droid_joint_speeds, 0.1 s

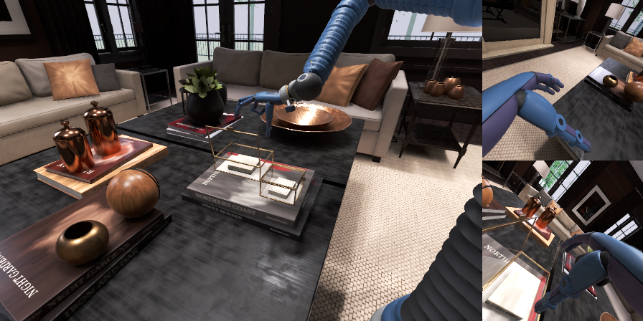R joints 20 102 -48 129 2 -66 120, 528 -667 704, 33 -28 -90, 67 -61 43, 116, tips 15 -27 139, 24 111 142, 6 111 142, -9 32 70. L joints 27 15 -14 119 34 -74 65, 715 67 748, 12 -80 -58, -96 -25 14, 116, tips 15 27 139, 23 -111 142, 6 -111 142, -11 -111 137. Torso joints 222. Camera 804 132 1020, -24 -84 -48, -96 28 0

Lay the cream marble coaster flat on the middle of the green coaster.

[-0.04, 0.10, -0.30, 0.27, -0.85, -0.57, 0.51, 0.00, 0.000, 0.000, 0.000, 0.000, 0.000, 0.000, 0.000, 0.000, 0.000, 0.000, 0.000, 0.000, 0.00, 0.00, 0.00, 0.00, 0.00, 0.00, 0.00, 0.00, 0.000, 0.000, 0.000, 0.000, 0.000, 0.000, 0.000, 0.000, 0.000, 0.000, 0.000, 0.000, 0.000]
